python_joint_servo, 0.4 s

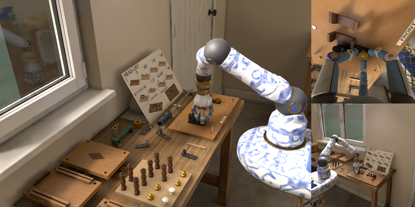R joints -24 52 -57 114 60 50 124, 457 -141 45, 0 1 -100, -98 19 0, 28, tips 0 -23 147, 19 12 146, -17 12 146. Torso joints 519. Base. Camera -14 1174 893, 43 -77 -47, -88 -46 -5
arm.servo_j([-0.415, 0.909, -0.990, 1.988, 1.045, 0.875, 2.164])
arm.gripper.move(0.028)
arm.move_thumb(0.000, -0.023, 0.147)
arm.move_index(0.019, 0.012, 0.146)
arm.move_middle(-0.017, 0.012, 0.146)
torso.move(0.519)
base.move(0.000, 0.000, 0.000)

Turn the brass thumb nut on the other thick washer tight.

arm.servo_j([-0.339, 0.826, -0.872, 1.987, 0.920, 0.792, 1.596])
arm.gripper.move(0.029)
arm.move_index(0.020, 0.011, 0.146)
arm.move_middle(-0.020, 0.012, 0.147)
